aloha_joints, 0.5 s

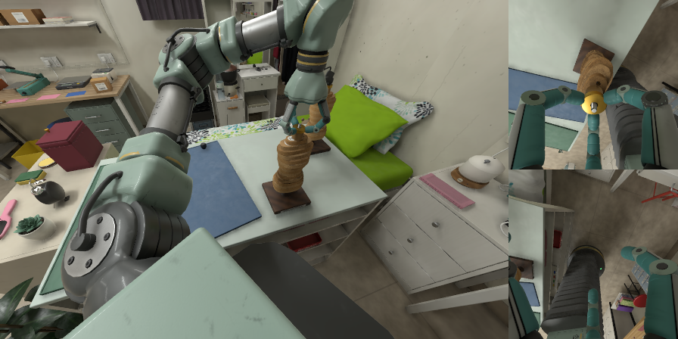R joints 128 28 -117 61 -101 124 -61, 572 -259 349, 0 0 -100, -70 -71 0, 131, tips 0 -112 126, 47 27 146, -47 27 146. L joints 113 46 -86 102 -119 134 -55, 456 241 291, 0 -1 -100, 42 -91 1, 29, tips 0 24 132, 19 -10 131, -19 -10 131. Torso joints 306. Base. Head 43 45. Camera 86 56 543, 51 48 -71, 68 -73 0
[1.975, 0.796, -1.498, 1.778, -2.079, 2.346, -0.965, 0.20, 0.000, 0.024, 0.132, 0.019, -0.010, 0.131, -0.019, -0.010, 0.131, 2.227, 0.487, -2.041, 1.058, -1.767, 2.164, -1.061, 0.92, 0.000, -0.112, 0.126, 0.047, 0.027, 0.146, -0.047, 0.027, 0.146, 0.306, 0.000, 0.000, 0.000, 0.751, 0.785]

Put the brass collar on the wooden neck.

[1.975, 0.796, -1.498, 1.777, -2.079, 2.346, -0.966, 0.25, 0.000, 0.028, 0.132, 0.023, -0.013, 0.132, -0.023, -0.012, 0.132, 2.227, 0.487, -2.041, 1.058, -1.767, 2.164, -1.061, 0.92, 0.000, -0.111, 0.126, 0.047, 0.027, 0.146, -0.047, 0.027, 0.146, 0.306, 0.000, 0.000, -0.001, 0.750, 0.785]
